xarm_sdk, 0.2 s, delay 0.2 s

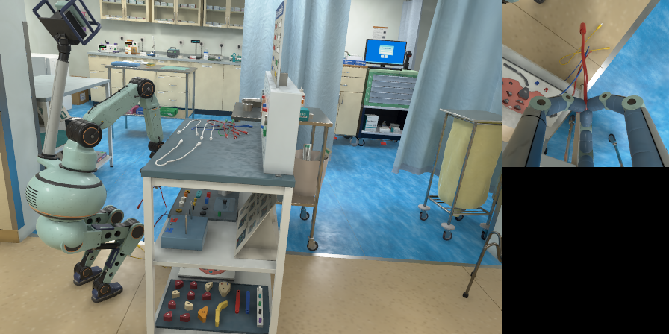R 411 34 459, 1 2 -100, 71 71 2, 2, tips 0 -8 132, 9 5 132, -7 5 132. Base. Camera -811 -1680 1336, 73 60 -33, 66 -75 7
arm.set_servo_cartesian([411.5, 34.5, 458.9, 179.1, -0.4, 135.0])
arm.set_gripper_position(12)
arm.move_thumb(0.0, -7.6, 132.2)
arm.move_index(9.2, 5.3, 132.2)
arm.move_middle(-7.0, 5.5, 132.1)
base.move(0.0, 0.0, 0.0)

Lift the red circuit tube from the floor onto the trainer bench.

arm.set_servo_cartesian([412.2, 37.0, 467.0, 179.1, -0.4, 135.0])
arm.set_gripper_position(0)
arm.move_thumb(0.0, 0.5, 126.9)
arm.move_index(-1.7, -1.2, 123.6)
arm.move_middle(3.5, -1.8, 123.1)
